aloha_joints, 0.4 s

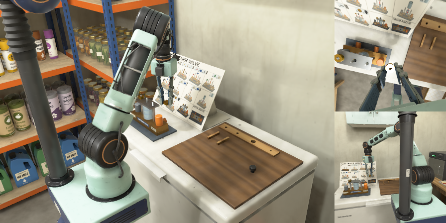R joints -7 36 42 88 -25 66 -155, 465 311 189, 0 0 -100, 48 -87 0, 28. Torso joints 379. Base. Camera -235 -722 784, 50 73 -46, 81 -59 -7
[-0.121, 0.624, 0.732, 1.532, -0.439, 1.155, -2.710, 0.20, 0.379, 0.000, 0.000, 0.000]

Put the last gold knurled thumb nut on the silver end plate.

[-0.188, 0.676, 0.799, 1.443, -0.492, 1.229, -2.910, 0.00, 0.379, 0.000, 0.000, 0.000]
